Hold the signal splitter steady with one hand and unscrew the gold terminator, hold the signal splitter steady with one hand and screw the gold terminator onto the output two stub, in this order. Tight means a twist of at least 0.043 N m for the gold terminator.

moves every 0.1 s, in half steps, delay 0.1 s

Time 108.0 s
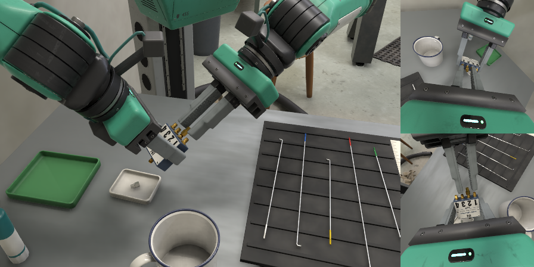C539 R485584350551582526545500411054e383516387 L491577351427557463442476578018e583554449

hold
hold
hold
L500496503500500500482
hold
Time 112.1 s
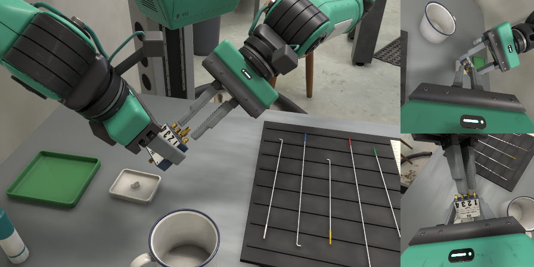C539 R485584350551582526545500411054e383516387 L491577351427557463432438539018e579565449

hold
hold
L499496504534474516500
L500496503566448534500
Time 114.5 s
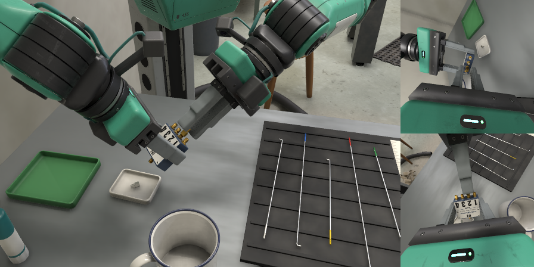C539 R485584350551582526545500411054e383516387 L491578351427557463536579549018e582559449

L502496504582438539500
L500498506581438538500e495494496
L499498504581438541500
L499498504581438541500
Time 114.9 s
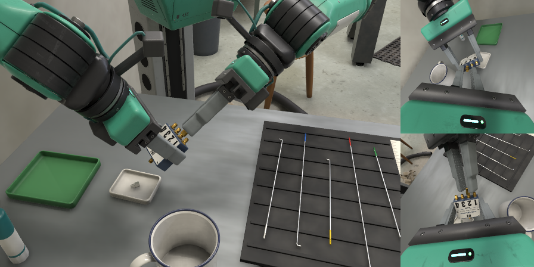C539 R485584350551582526545500411054e383516387 L491577351427557463482537591018e582558449

L500498503581438541500
L500496503575442539500
L502496504548462523500
L502498504518486507500
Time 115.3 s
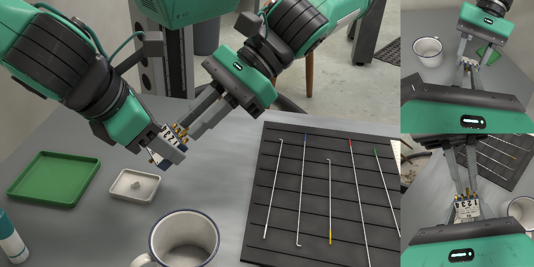C539 R485584350551582526545500411054e383516387 L491577351427557463442476578018e583555449

hold
hold
L500496503499502502482
hold
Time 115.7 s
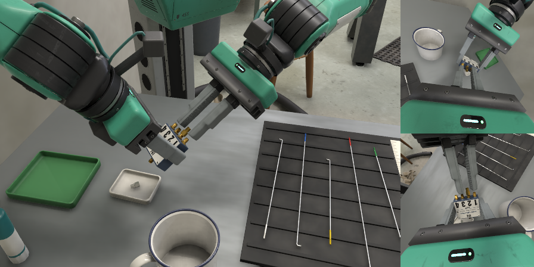C539 R485584350551582526545500411054e383516387 L491577351427557463440473575017e583555449

L500498503500500500500
hold
L499498504494504498500
L500498503466526484500
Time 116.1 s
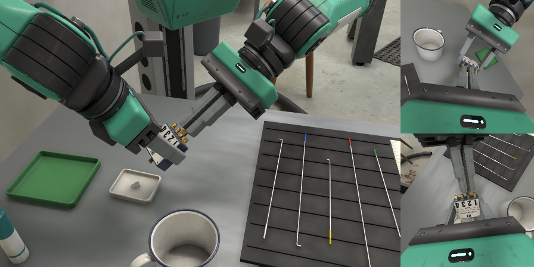C539 R485584350551582526545500411054e383516387 L491577351427557463441473576005e583555449

L500498503437548469500
L500498503422558462500
L500498503419560459500
L500498503419560459500
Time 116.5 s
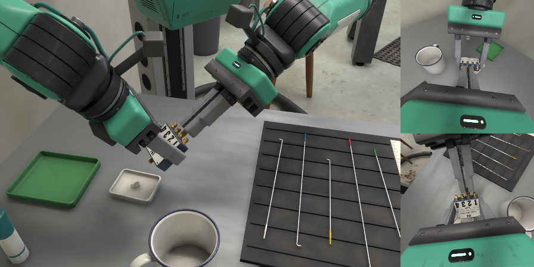C539 R485584350551582526545500411054e383516387 L491577351426557463471523593005e582557449

L500498503421560460500
L500498503421560460500
L500498503421560460500
L500498503419560462500
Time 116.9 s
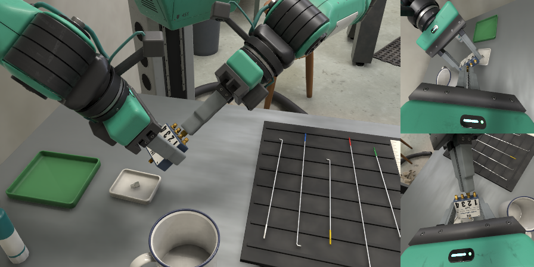C539 R485584350551582526545500411054e383516387 L491577351427557463525573564005e581559449

L500498503419560462500
L500496503421562460500
L500496503421560460500
L500498503418562461500
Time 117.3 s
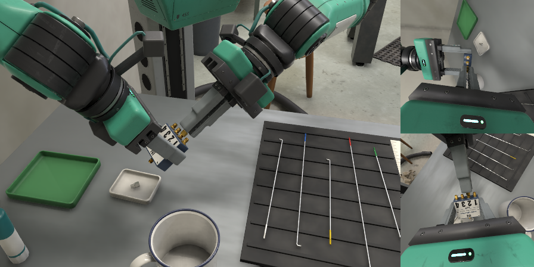C539 R485584350551582526545500411054e382516387 L491577351427557463563578496005e581561449

L500498503419560462500
L500498503419562462500
L500496503421560460500
L500496503419560462500
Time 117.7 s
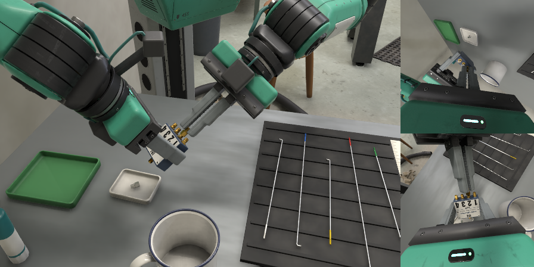C539 R485584350551582526545500411054e383516387 L491578351427557463562535430005e580562449

L500496503419562462500
L500498503419562462500
L500498503421560460500
L500498503421560460500
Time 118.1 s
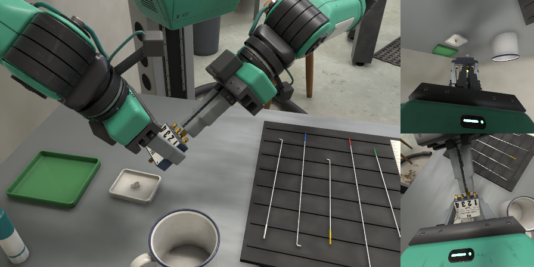C539 R485584350551582526545500411054e383516387 L491578351427557463524471407005e580564449

L500496503421562460500
L500496503419562462500
L500498503419562462500
L499498504421562460500
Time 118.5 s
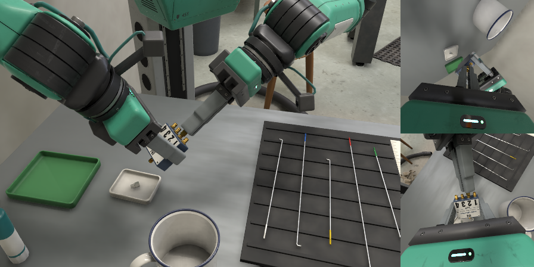C539 R485584350551582526545500411054e383516387 L491577351427557463477428435005e579564449

L499498504419562459500
L500496503419562462500
L500496503424560463500
L500498503444542473500
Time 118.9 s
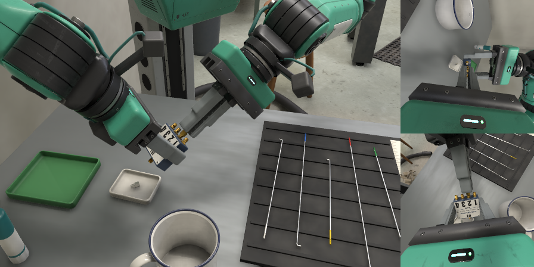C539 R485584350551582526545500411054e383516387 L491577351427557463438422503005e579565449

L500498503465526483513
L500498503484512491500
hold
hold
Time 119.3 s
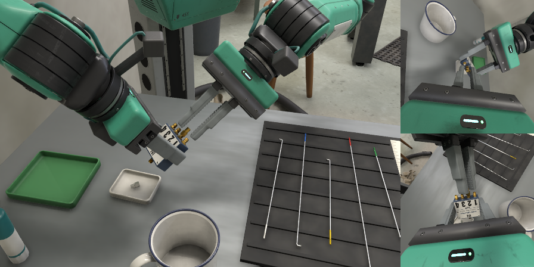C539 R485584350551582526545500411054e383516387 L491578351427557463432438538018e579565449

hold
hold
L499496504532474518500
L499496504566448534500
L502498504579438540500
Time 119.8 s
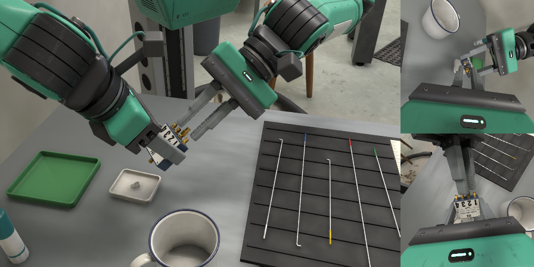C539 R485584350551582526545500411054e383516387 L490577351427557463436424509018e579565449

L503498503581438541500
L500498503582438542500e493504499
L500498503581438541500
L499498504579438540500
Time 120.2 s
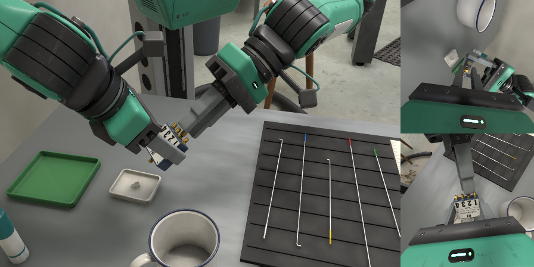C539 R485584350551582526545500411054e383516387 L491578351427557463473426439018e579565449

L500496503581438541500
L500498503581438541500
L502498504582436539500
L502498504581436541500
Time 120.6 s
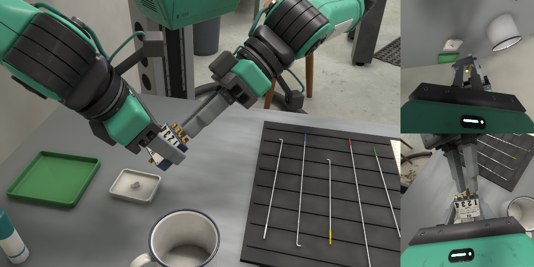C539 R485584350551582526545500411054e383516387 L491578351427557463528475407018e580563449

L500496503581438541500
L500498503581438541500
L499498504581438541500e496500499
L502498504579438540500
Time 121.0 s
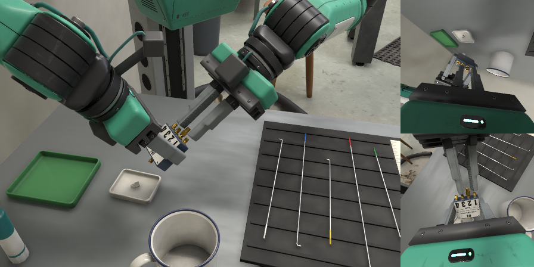C539 R485584350551582526545500411054e383516387 L490578351426557463564541435018e580563449

L502496504582438539500
L500496503582438539500
L500498503581438541500
L500498503581436541500
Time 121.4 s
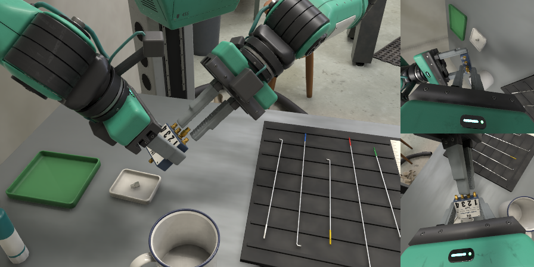C539 R485584350551582526545500411054e383515387 L491577351426557463560580504018e581561449

L500498503581436541500
L499496504582438539500
L499496504582438539500e494498498
L500496503581438541500
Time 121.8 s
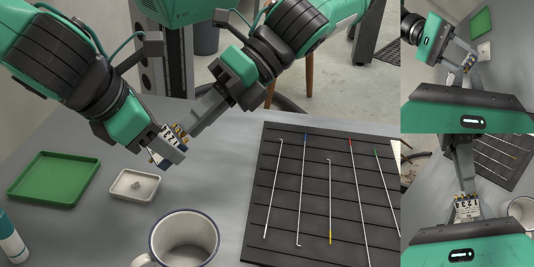C539 R485584350551582526545500411054e383516387 L491577351427557463517568571018e581559449

L500498503581438541500
L502498504581438541500
L500498506581438538500
L500498503582438539500
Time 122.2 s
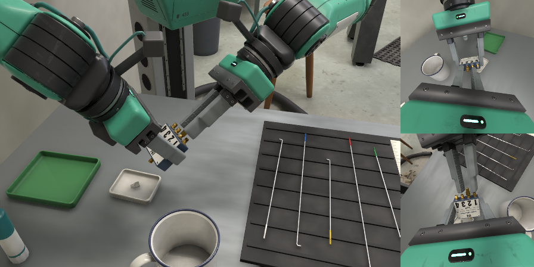C539 R485584350551582526545500411054e383516387 L491578351427557463463513592018e582557449

L500496503575442539500
L500498503547462525500
hold
hold
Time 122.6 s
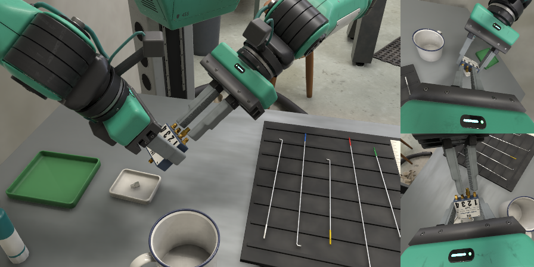C539 R485584350551582526545500411054e383516387 L490578351427557462440473576018e583555449

L502498504500500500500
hold
hold
L500496503500500500482
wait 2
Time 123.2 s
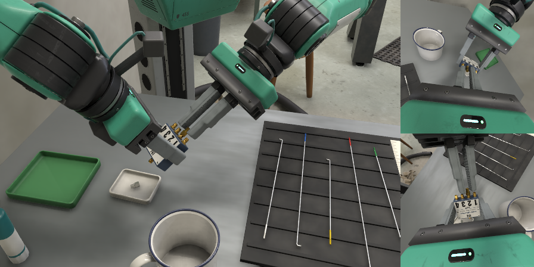C539 R485584350551582526545500411054e383516387 L491577351427557463440472575005e583555449

hold
L500498503494506498500
L500498503466526484500
L500498503437548469500
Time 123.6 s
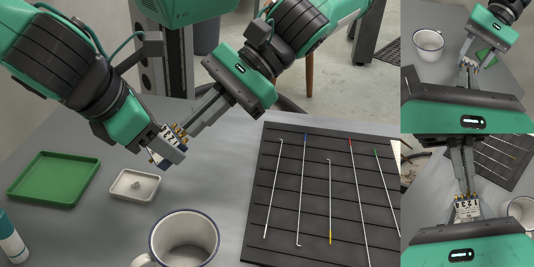C539 R485584350551582526545500411054e383516387 L491577351426557463446483582005e582556449

L499498504422558462500
L500498503421560460500
L500498503419562459500
L500498503419562459500
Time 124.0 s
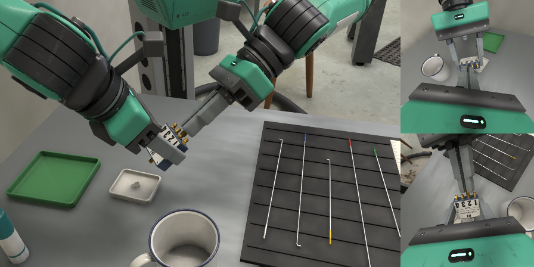C539 R485584350551582526545500411054e383516387 L491577351426557463491545589005e581558449

L500498503419560462500
L500498503418560461500
L500498503418560461500
L500496503421560460500
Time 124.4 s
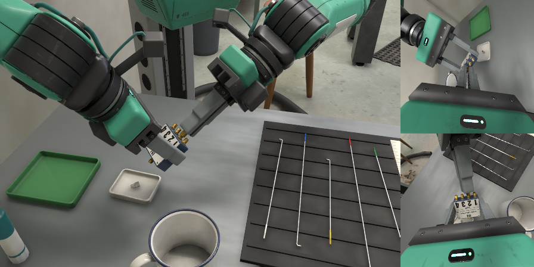C539 R485584350551582526545500411054e383516387 L491578351427557463542581541005e581560449

L500498503421560460500
L500498503419560462500
L500498503418562461500
L502496501418562461500
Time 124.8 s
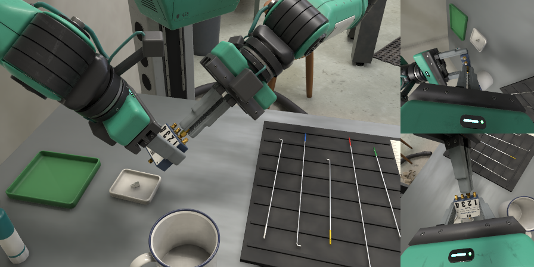C539 R485584350551582526545500411054e383516387 L491578351427557463568567469005e580562449

L499496502418562461500
L499498502419562462500
L500496503419560462500
L500496503419560462500
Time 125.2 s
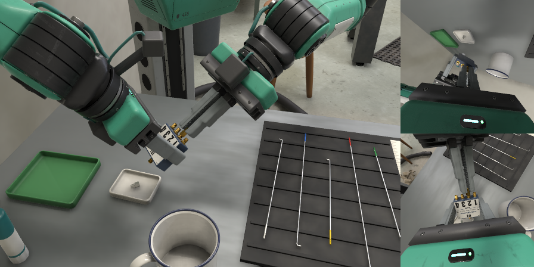C539 R485584350551582526545500411054e383516387 L491578351427557463556520419005e580563449

L500496503418562461500
L500498503421562460500
L500498503421562460500
L500498503419560462500
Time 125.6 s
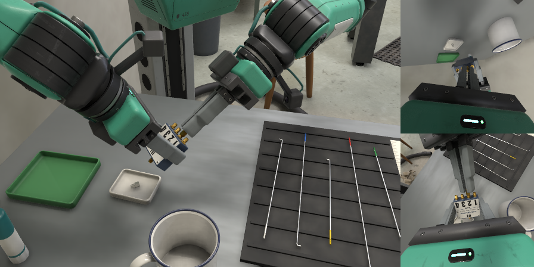C539 R485584350551582526545500411054e383516387 L491578351427557463504449414005e579564449

L500496503419560462500
L499496504421562460500
L499496504421562460500
L497498503418562461500
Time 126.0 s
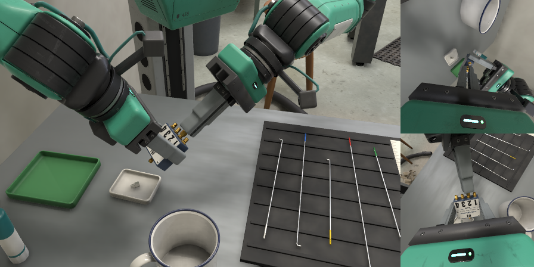C539 R485584350551582526545500411054e383516387 L491578351427557463454418465005e579564449

L500498503419562462500
L500496503426558463500
L500498503443544472500
L499498504465526483513
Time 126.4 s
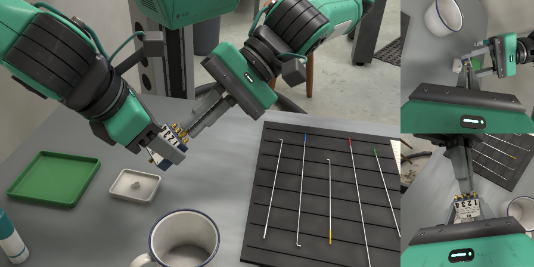C539 R485584350551582526545500411054e383516387 L490578351427557463432433530005e579565449

L500498503484512491500
hold
hold
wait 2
L499496504532474518500
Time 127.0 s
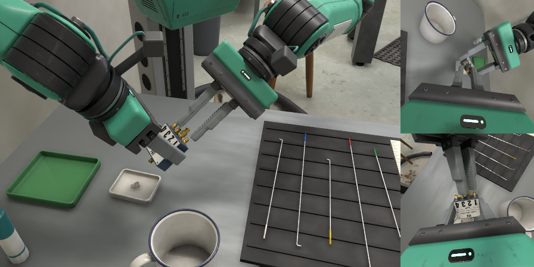C539 R485584350551582526545500411054e383516387 L490578351427557463432438538018e578565449

L499498504566448534500
L500498503581438541500
L502498504581438541500e494502498
L502498504581438541500
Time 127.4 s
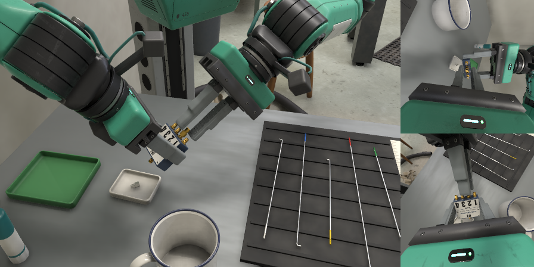C539 R485584350551582526545500411054e383516387 L490578351427557463446418481018e579565449

L500498503581438541500
L500498503579438540500
L499498504581436541500
L500498503581436541500
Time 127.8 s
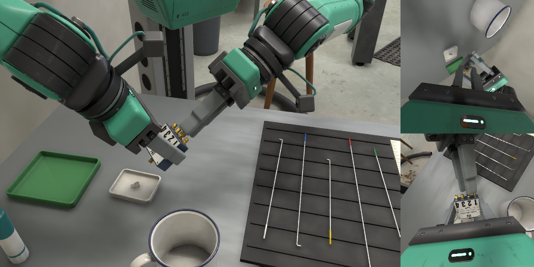C539 R485584350551582526545500411054e383516387 L490578351427557463494440420018e579564449

L500498503581438541500
L500498503581438541500
L500498503581438541500e494502498
L500496503581438541500
